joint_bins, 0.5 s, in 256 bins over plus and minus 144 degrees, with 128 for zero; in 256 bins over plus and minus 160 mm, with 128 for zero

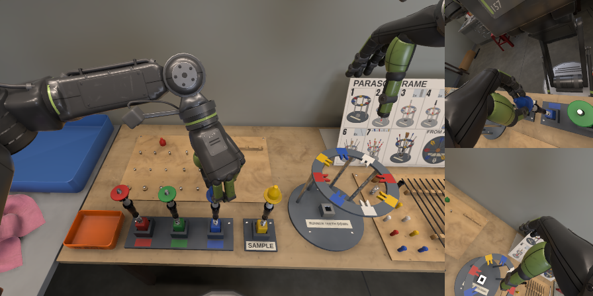R joints 107 63 -69 120 -96 97 -125, 423 -253 412, 0 0 -100, 100 0 0, 96, tips 15 -12 123, 21 106 124, 4 106 125, -13 107 122, -28 104 102. L joints 90 26 -86 103 126 -81 -71, 325 16 240, -1 0 -100, 83 55 -1, 17, tips 16 -31 124, 24 -63 125, 6 -64 125, -10 -42 56, -22 -41 51. Torso joints 423. Base. Head 0 49. Camera 101 -1 623, 66 0 -75, 0 -100 0

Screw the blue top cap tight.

128 128 128 128 128 128 128 255 128 128 128 128 128 128 128 128 128 128 128 128 128 128 128 129 121 127 123 129 117 112 60 129 142 131 128 122 129 128 119 131 128 129 128 128 128 128 129 128 128 128 128 128
